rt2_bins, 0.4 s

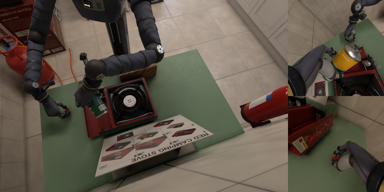R 652 -69 25, -16 29 -94, 82 57 4, 9, tips 18 35 123, 23 55 123, 5 63 126, -10 43 56, -22 42 51. L 611 140 243, -8 8 -99, -70 71 11, 59, tips 14 -5 125, 23 -80 126, 6 -79 125, -10 -43 56, -22 -42 51. Base. Camera 806 435 902, -37 -8 -92, -23 97 1

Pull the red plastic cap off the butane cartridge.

0 128 128 128 128 128 128 254 127 128 128 128 128 128 128 128 128 128 128 128 128 128 128 134 130 128 154 132 113 137 128 128 128 128 128 128 128 128 128 128 128 128 128 128 128 128 128 128
